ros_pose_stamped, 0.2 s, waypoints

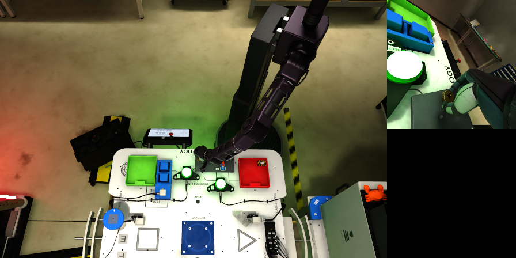R -163 -532 29, 1 0 -100, -95 32 -1, 13, tips 13 21 104, 13 56 105, 6 36 61, -8 34 54, -18 33 49. Base. Camera 93 -1065 1523, -22 40 -89, 87 49 0
pose: {position: {x: -0.1633, y: -0.5317, z: 0.0292}, orientation: {x: -0.584, y: 0.812, z: -0.002, w: 0.004}}
gripper: {position: 0.0127}
thumb: {thumb_x: 0.0127, thumb_y: 0.0209, thumb_z: 0.1041}
index: {index_x: 0.0127, index_y: 0.0559, index_z: 0.1051}
middle: {middle_x: 0.0056, middle_y: 0.0365, middle_z: 0.0605}
ring: {ring_x: -0.0084, ring_y: 0.0343, ring_z: 0.0540}
little: {little_x: -0.0176, little_y: 0.0334, little_z: 0.0487}
base: {forward: 0.0000, left: 0.0000, turn_left: 0.000}

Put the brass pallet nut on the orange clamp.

pose: {position: {x: -0.1626, y: -0.5320, z: 0.0363}, orientation: {x: -0.584, y: 0.812, z: -0.002, w: 0.004}}
gripper: {position: 0.0000}
thumb: {thumb_x: 0.0143, thumb_y: 0.0342, thumb_z: 0.1004}
index: {index_x: 0.0147, index_y: 0.0429, index_z: 0.1021}
middle: {middle_x: 0.0056, middle_y: 0.0365, middle_z: 0.0575}
ring: {ring_x: -0.0084, ring_y: 0.0343, ring_z: 0.0520}
little: {little_x: -0.0176, little_y: 0.0334, little_z: 0.0467}
base: {forward: -0.0001, left: -0.0001, turn_left: 0.000}
